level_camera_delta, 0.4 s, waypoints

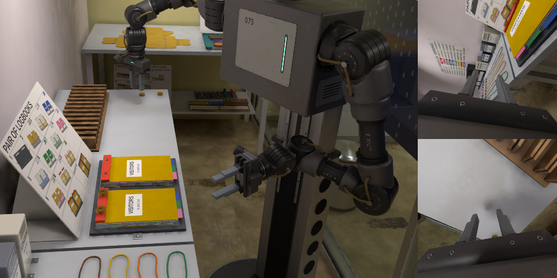R -262 690 1796, 0 100 0, -79 1 62, 40. L 53 647 996, -82 10 -57, 8 100 5, 40. Base. Camera 1616, 2 46 89, 100 -5 0

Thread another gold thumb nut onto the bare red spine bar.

R504506580501483500500 L499501500500500501500 B500500500
